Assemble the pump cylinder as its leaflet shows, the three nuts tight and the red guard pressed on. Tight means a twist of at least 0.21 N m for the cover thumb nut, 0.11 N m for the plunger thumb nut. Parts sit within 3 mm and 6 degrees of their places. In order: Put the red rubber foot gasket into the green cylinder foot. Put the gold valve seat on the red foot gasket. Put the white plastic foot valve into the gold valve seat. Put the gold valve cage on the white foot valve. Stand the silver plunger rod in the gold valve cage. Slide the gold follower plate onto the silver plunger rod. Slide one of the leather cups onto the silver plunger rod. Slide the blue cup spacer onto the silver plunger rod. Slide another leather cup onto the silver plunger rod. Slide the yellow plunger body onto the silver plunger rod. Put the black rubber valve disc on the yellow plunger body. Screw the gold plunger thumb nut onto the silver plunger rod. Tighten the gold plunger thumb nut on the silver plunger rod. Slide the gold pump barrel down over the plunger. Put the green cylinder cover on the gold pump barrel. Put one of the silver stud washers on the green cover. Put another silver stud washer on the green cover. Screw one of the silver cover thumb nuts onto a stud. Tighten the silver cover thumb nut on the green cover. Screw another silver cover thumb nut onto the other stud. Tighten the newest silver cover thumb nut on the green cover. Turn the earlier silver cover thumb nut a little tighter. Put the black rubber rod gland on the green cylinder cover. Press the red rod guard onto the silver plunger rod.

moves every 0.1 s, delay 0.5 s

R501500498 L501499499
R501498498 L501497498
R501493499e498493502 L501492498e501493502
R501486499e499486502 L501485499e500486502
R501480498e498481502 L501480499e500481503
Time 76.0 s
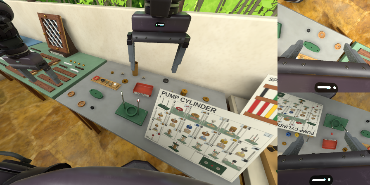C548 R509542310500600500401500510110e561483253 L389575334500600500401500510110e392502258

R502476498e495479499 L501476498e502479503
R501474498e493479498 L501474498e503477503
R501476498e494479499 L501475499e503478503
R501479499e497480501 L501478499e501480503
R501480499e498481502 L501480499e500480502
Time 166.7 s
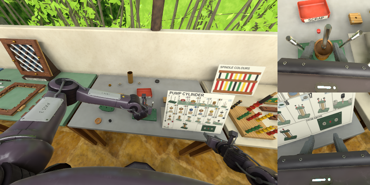C548 R611658299525571566594500465050e627552211 L511652351520571568596500472049e424569312

L499499499
hold
hold
hold
hold
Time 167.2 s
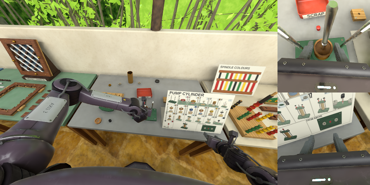C548 R611657299525571566594500465050e627552211 L511657351520571568596500472061e426570312

hold
hold
L498500500
hold
L498499499
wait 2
L498495494
L496491488
L493487482500503500500
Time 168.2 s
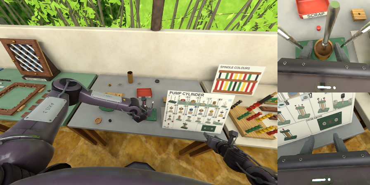C548 R611657299525571566594500465050e627552211 L510657351520571568596500472056e426569312

L490486479500507500503
L483491480500514500500
L474496484500521500500e462465489
Re501502499 L466500495500525500500e447478478
L463502506500527500503e441495466
L464504519500528499503e452504466
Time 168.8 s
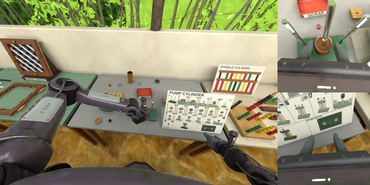C548 R611657299525571566594500465050e626552210 L509653346521571567595500470056e423568312

L467506531501528499503e468510473
L474507539501526500503e488508489
L480507543500524500495e508503507
Re500501502 L488507540499520500500
L493504535500516500500
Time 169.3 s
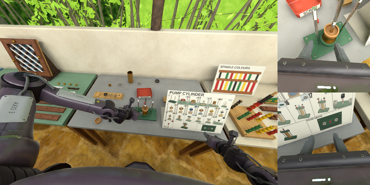C548 R611657300525571566594500465050e627552211 L495652342545571554577501436056e399557302

L497503525500511500505
L499503515500506500500
L500500506500503500500
hold
hold
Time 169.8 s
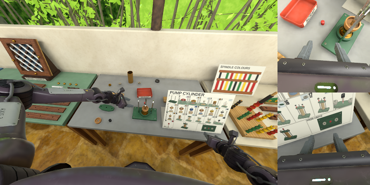C548 R612657300525571566594500465050e627552210 L482655363565571528539500408059e396559299

L499500499
hold
hold
hold
hold
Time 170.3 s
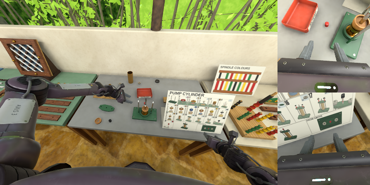C548 R612657299525571566594500465050e627552210 L482657371568571519527500404054e402561304

B504499494
B512497483
B520494471
L502501502500500500500 B527492461
R502501502500500501500 B534490452
R501500499 B539488443
B543486436
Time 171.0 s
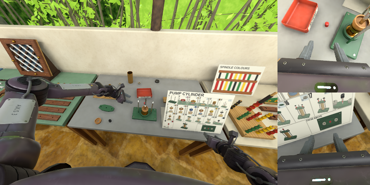C548 R612657300525571566594500465050e627552211 L482657371568571520528500404054e403561304

B546485432
B547485430
B548485429
B547485431
B545485434
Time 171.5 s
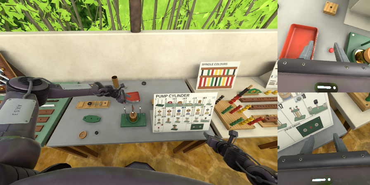C548 R612657300525571566594500465050e628552211 L482657371568571520528500404054e403561304

B541487440
B536489447
B530491456
B523493465
B515495476
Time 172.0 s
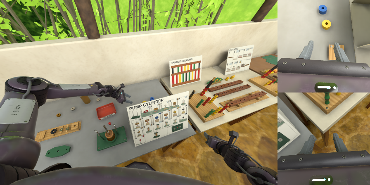C548 R612657299525571566594500465050e627552210 L482657371568571520528500404054e402561303

B508498488
hold
hold
hold
hold
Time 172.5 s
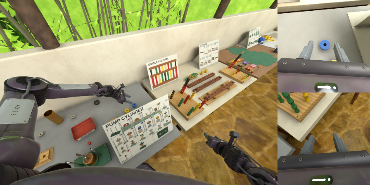C548 R611657298525571566594500465050e626551209 L481657370568571520528500404054e401560302

hold
hold
hold
hold
L499500498
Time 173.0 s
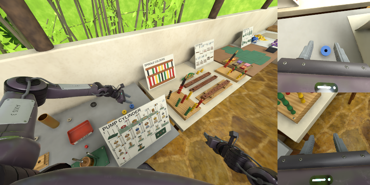C548 R612657299525571566594500465050e627552210 L482657371568571520528500404054e402561304

R499499499 L499503497
L498507495
L497512493
L496516492
L497514492
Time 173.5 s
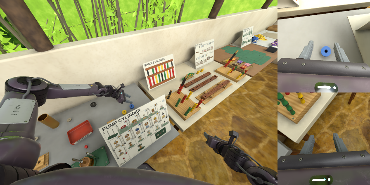C548 R612657299525571566594500465050e627552210 L482657371568571520528500404054e402561303

L497509494500499500500
L498504496
hold
hold
hold
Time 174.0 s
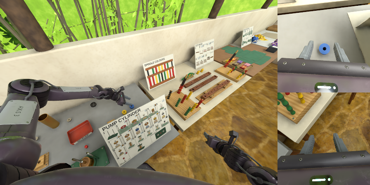C548 R612657299525571566594500465050e627552210 L481663368568571520528500404054e402564303

L503505501
L506511502
L507516501
L507518501
L504516500
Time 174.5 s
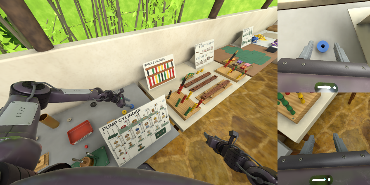C548 R612657299525571566594500465050e627552210 L480665367568571520529500404054e402565303

L501511500
L499506499
hold
hold
hold
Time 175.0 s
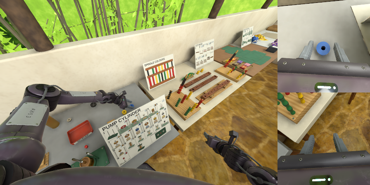C548 R612657299525571566594500465050e627552210 L484673368568571520528500404054e407570305

L499499499500500500475
hold
hold
hold
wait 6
L499496500
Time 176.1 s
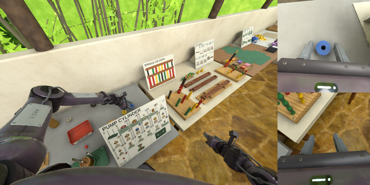C548 R612657299525571566594500465050e627552210 L484675368568571520528500404054e408573305

L499489500500499499500
L498479502501493499500
L497469505500484500500
L497461511500477500500
L497455519500473500500
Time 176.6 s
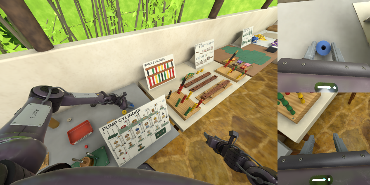C548 R612657299525571566594500465050e627552210 L484675368568571520528500404038e408573305

L497453525500470500500e493480498
L496453529500469500500
L496457529500472500500
L497462525500475500500
L497470519500480500500
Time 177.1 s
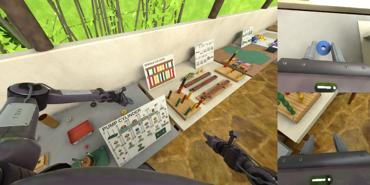C548 R612657299525571566594500465050e627552210 L483660372560571538554500416038e400566302

L498479512500486500500
L498487507500492500500
hold
hold
hold
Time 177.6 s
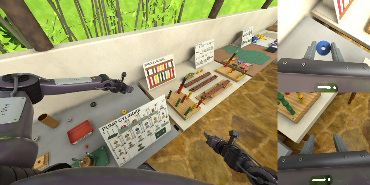C548 R612657299525571566594500465050e627551210 L481636387532570563589500455038e400557303

hold
hold
B498501503
L499499499 B492502512
B483504524
B474506537
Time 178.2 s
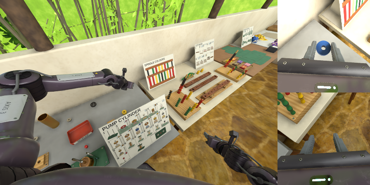C548 R612657299525571566594500465050e627551210 L481632390526571566593500464038e403555305

B466507548
B459508557
B454509564
B450509569
B448509572
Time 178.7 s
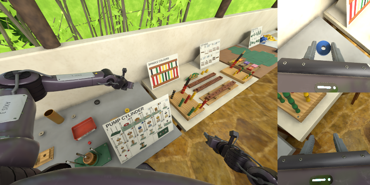C548 R611657298524571566594500465050e626551207 L481632389526571566593500464038e404555305

B448510574
B449510573
B452509568
B456508562
B461507554
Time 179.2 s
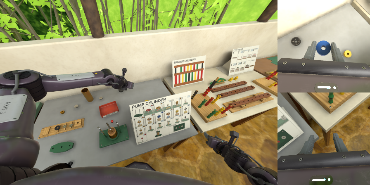C548 R612657299525571566594500465050e628551208 L481632390526571566593500464038e407555309

B468506545
B477505534
B485504521
B494502509
hold
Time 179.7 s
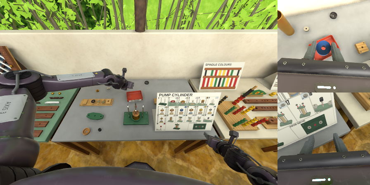C548 R612657300525571566594500465050e628552210 L481632390526571566593499464038e407555309

hold
hold
hold
hold
hold
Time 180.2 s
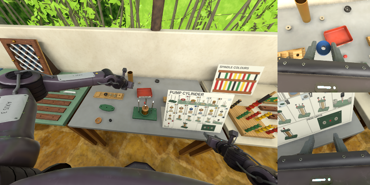C547 R612657300525571566594500465050e627552211 L481632391526571566593500464038e404555306

hold
hold
hold
L501496493
L503492485
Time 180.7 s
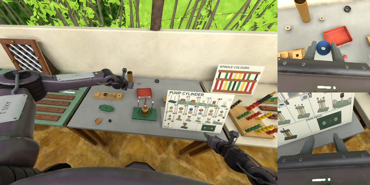C548 R612657299525571566594500465050e627551210 L481632390526571566593500464038e403555305

L504486475
L506482467
L508479460
L510478454
L514478453e500489500
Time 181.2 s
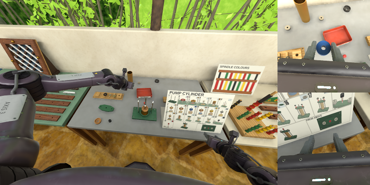C548 R612657299525571566594500465050e627551210 L482631388526571566593500464038e403555304

L518482453e509488507
L524487455
L529493457
L531498463
L529503471500499500500
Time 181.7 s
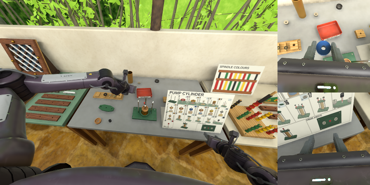C548 R612657299525571566594500465050e627551210 L487621368526570566593500464038e398551301

L522504480
L514503488
L506502494
hold
hold
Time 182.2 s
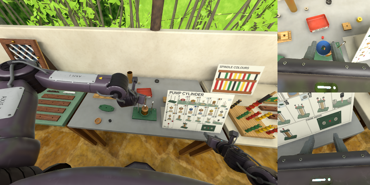C548 R612657300525571566594500465050e627552210 L502616345526570566593500464038e409548308

hold
L501500505
L504500511
L506501516
L506501519
